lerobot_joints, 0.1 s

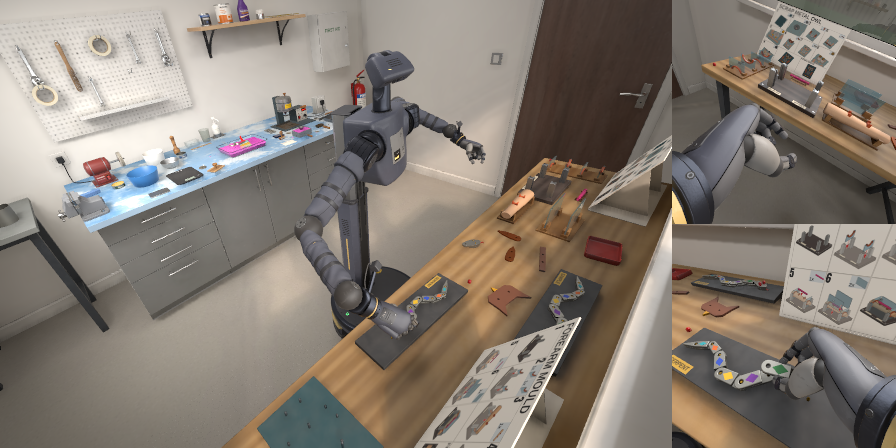R joints -23 59 35 73 106 -67 -20, 400 -588 54, 11 58 -81, 98 -17 1, 9, tips 14 30 124, 15 63 126, 7 45 62, -10 42 56, -22 41 51. L joints 99 124 -125 115 138 -19 -9, 359 459 101, 39 -69 -61, -86 -50 1, 15, tips 15 -26 124, 15 -68 126, 7 -43 74, -10 -40 66, -21 -39 60. Torso joints 731. Base. Camera 601 -1178 824, -47 68 -56, 85 52 -9
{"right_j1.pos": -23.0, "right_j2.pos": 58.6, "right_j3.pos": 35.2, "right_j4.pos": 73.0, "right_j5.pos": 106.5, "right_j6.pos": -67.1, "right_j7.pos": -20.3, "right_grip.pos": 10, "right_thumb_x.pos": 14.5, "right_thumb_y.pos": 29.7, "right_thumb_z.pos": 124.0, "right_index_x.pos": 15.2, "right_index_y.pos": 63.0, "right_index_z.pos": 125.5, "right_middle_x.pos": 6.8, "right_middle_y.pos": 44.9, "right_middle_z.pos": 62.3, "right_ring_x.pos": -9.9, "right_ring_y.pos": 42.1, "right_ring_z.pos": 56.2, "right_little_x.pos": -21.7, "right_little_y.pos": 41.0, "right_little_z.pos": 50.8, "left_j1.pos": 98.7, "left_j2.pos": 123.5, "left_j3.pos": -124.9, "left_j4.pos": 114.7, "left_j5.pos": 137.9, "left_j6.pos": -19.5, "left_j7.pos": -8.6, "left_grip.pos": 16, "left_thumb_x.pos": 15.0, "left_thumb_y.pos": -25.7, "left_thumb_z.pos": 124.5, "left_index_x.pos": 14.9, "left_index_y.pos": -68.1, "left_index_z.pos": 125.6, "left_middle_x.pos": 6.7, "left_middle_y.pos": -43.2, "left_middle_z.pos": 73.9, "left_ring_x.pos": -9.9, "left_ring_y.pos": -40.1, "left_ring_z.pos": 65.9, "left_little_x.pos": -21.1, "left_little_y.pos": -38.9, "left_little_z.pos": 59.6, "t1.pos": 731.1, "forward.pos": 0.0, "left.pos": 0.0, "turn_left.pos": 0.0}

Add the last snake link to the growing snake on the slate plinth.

{"right_j1.pos": -23.0, "right_j2.pos": 58.6, "right_j3.pos": 35.0, "right_j4.pos": 72.9, "right_j5.pos": 106.6, "right_j6.pos": -67.4, "right_j7.pos": -20.5, "right_grip.pos": 0, "right_thumb_x.pos": 15.9, "right_thumb_y.pos": 43.8, "right_thumb_z.pos": 120.1, "right_index_x.pos": 17.2, "right_index_y.pos": 49.1, "right_index_z.pos": 121.3, "right_middle_x.pos": 6.8, "right_middle_y.pos": 45.0, "right_middle_z.pos": 62.2, "right_ring_x.pos": -10.3, "right_ring_y.pos": 41.6, "right_ring_z.pos": 56.9, "right_little_x.pos": -21.1, "right_little_y.pos": 40.6, "right_little_z.pos": 51.1, "left_j1.pos": 98.8, "left_j2.pos": 123.6, "left_j3.pos": -125.0, "left_j4.pos": 114.6, "left_j5.pos": 137.9, "left_j6.pos": -19.5, "left_j7.pos": -8.7, "left_grip.pos": 16, "left_thumb_x.pos": 14.9, "left_thumb_y.pos": -25.8, "left_thumb_z.pos": 124.5, "left_index_x.pos": 14.8, "left_index_y.pos": -68.3, "left_index_z.pos": 125.6, "left_middle_x.pos": 6.6, "left_middle_y.pos": -43.5, "left_middle_z.pos": 73.4, "left_ring_x.pos": -10.0, "left_ring_y.pos": -40.1, "left_ring_z.pos": 65.9, "left_little_x.pos": -21.5, "left_little_y.pos": -39.0, "left_little_z.pos": 59.1, "t1.pos": 731.2, "forward.pos": 0.0, "left.pos": 0.0, "turn_left.pos": 0.0}
